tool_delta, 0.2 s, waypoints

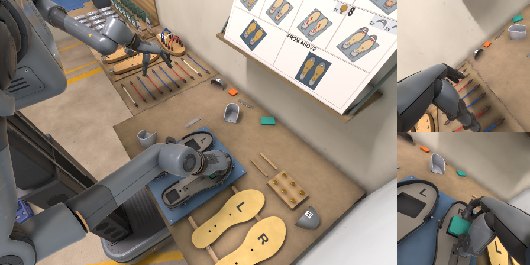R 8 637 326, -2 100 5, 90 0 43, 20, tips 17 21 108, 26 71 109, 6 45 63, -14 43 56. L -213 545 767, 0 100 -1, -86 -1 -51, 96, tips 17 13 122, 29 -106 123, 6 -107 125, -18 -107 121. Base. Camera 1529, -5 79 60, 100 6 0

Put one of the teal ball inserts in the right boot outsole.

R500500511501502498485t500506499i499493498m500500501r500499501 L500500500501500500500 B500500500
